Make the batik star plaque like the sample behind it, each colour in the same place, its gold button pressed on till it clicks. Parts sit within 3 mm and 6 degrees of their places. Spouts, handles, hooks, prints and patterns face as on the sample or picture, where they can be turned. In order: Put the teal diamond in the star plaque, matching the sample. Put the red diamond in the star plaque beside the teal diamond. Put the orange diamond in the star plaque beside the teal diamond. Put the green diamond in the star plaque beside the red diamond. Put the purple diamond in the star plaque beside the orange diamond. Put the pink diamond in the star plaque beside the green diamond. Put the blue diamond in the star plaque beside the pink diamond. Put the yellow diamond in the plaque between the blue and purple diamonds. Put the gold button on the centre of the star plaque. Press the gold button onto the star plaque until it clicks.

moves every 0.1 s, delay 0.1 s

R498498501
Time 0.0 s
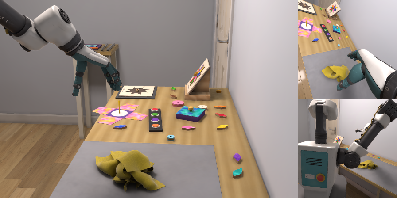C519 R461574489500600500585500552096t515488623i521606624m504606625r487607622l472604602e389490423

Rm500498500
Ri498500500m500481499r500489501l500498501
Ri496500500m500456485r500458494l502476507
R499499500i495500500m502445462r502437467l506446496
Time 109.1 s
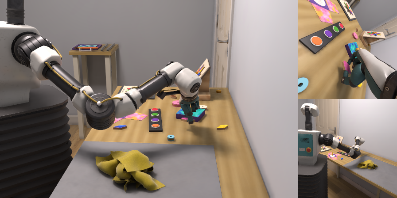C519 R539632563522598500498500600012t518526606i518561607m506544566r490542559l478541554e459600512

R497493502500520501500
R497493502501519501500
R497494503501519502500
R498494503501519502500
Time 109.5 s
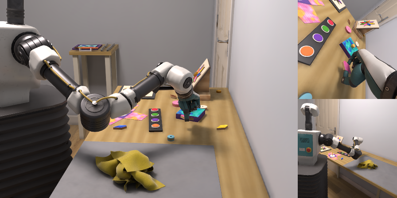C519 R538630563520598496522500598012t518526606i518561607m506544566r490542559l478541554e456599507

R498495504501519502500
R498495504500520501500
R497495504500520501500
R497494505501520501500
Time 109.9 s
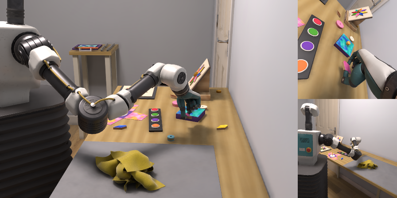C519 R538629564516598492547500588012t518526606i518561607m506544566r490542559l478541554e454601507

R497495505501518501500
R498496505501516501500
R498496505500513501500
R498496504500510501500
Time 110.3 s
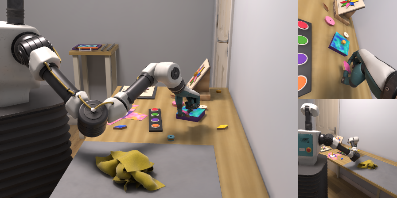C519 R537628566512599490567500575012t518526606i518561607m506544566r490542559l478541554e453605510

R498497503500507500500
R499498502500504500500
R499498501
hold
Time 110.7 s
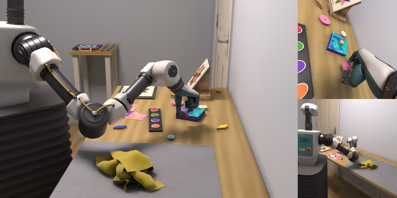C519 R537627567511599489573500569012t518526606i518561607m506544566r490542559l478541554e453609514

hold
R499496500
R499490500e500494500
R499482500e499488503
R498475501e498482505
